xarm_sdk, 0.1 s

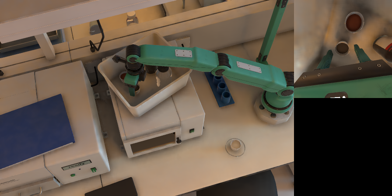R 617 -147 276, 6 -2 -100, -55 -84 -2, 68. Camera 681 640 1478, -7 -51 -86, -96 26 -8
arm.set_servo_cartesian([617.2, -147.3, 275.8, -178.7, -3.6, -33.3])
arm.set_gripper_position(528)

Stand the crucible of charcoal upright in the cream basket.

arm.set_servo_cartesian([594.7, -138.7, 303.8, -178.7, -3.6, -33.3])
